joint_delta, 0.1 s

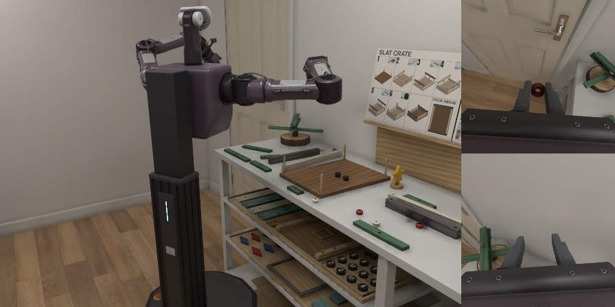R joints 91 77 -79 111 -44 -28 -69, 643 -336 332, 90 0 -44, 0 -100 0, 44. L joints 127 48 -117 70 -52 19 -78, 722 320 388, 66 -24 -71, -34 -94 0, 21. Torso joints 726. Base. Camera -1287 -1051 668, 79 53 -30, 54 -84 -4

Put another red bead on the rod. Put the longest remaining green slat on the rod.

R545542504500454515514500 L498502500503503497501479 T503 B500500500
